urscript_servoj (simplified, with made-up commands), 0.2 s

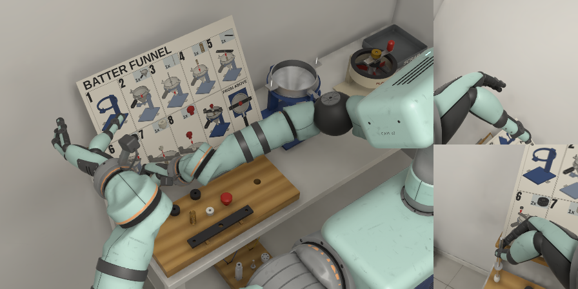R joints 81 -3 -85 55 46 -47 129, 513 250 160, 2 61 -79, 100 -3 0, 0, tips 13 32 104, 14 46 105, 5 37 55. L joints 3 76 38 141 72 -79 165, 413 350 551, 82 -57 -5, -56 -82 14, 81, tips 13 10 103, 18 -89 104, 3 -89 105. Torso joints 329. Base. Camera -239 542 1230, 55 -37 -75, -57 -82 -1
right: servoj([1.4131, -0.0445, -1.4819, 0.9656, 0.7998, -0.8129, 2.2495])
right: rq_move(255)
right: set_thumb([0.013, 0.032, 0.104])
right: set_index([0.014, 0.046, 0.105])
right: set_middle([0.005, 0.037, 0.055])
left: servoj([0.0538, 1.3300, 0.6580, 2.4529, 1.2490, -1.3807, 2.8785])
left: rq_move(0)
left: set_thumb([0.013, 0.010, 0.103])
left: set_index([0.018, -0.089, 0.104])
left: set_middle([0.003, -0.089, 0.105])
set_torso([0.329])
set_base([0.000, 0.000, 0.0000])

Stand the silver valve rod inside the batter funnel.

right: set_thumb([0.014, 0.040, 0.101])
right: set_index([0.015, 0.039, 0.102])
right: set_middle([0.005, 0.037, 0.053])
